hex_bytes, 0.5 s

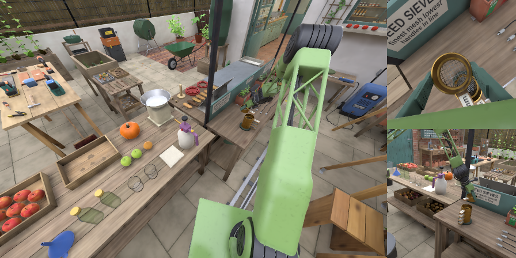R 458 719 901, -19 86 48, 93 0 37, 80. Camera 915, 0 74 67, 100 0 0

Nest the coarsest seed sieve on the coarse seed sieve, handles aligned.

62592664F99E8B2576589
